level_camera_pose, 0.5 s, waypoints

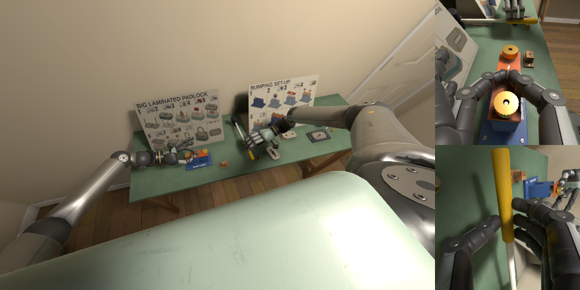R 172 692 409, -82 47 -34, -47 -88 -8, 12, tips 0 -16 144, 23 13 146, 0 13 147, -23 14 146. L -120 648 343, 91 31 28, 28 3 -96, 0, tips 0 8 144, 23 -78 145, 0 -6 146, -23 -77 145. Base. Head -16 58. Camera 1600, 0 85 52, 100 0 0
R543673352418547466453412492012t500500500i500500500m500500500r500500500 L470662336591531528528503404000t500500500i500500500m500500500r500500500 B500500500 E500500

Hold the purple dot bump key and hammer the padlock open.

R539678351442578477425437478000t500522489i500491497m500487494r500490496 Lt500490495m500513494 E501500
